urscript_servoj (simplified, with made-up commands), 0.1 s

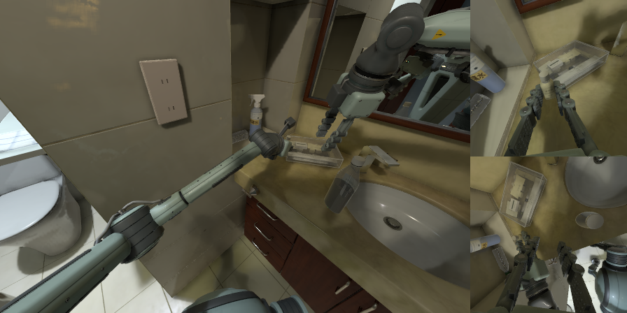R joints -12 108 29 126 -84 83 149, 460 -357 901, 32 -12 -94, -91 25 -34, 40. L joints 55 -11 -64 78 -159 53 24, 609 -339 787, 57 -67 -48, -78 -62 -6, 23. Torso joints 241. Camera 153 -21 1116, 78 -20 -59, -25 -97 0
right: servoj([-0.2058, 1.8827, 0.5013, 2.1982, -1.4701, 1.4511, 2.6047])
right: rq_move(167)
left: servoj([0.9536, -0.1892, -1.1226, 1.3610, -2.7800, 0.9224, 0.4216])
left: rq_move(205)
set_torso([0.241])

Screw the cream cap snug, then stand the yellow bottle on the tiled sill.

right: servoj([-0.2075, 1.8857, 0.5027, 2.1973, -1.4676, 1.4496, 2.6052])
left: servoj([1.0277, -0.2067, -1.1490, 1.3017, -2.7894, 1.0097, 0.5713])
left: rq_move(222)
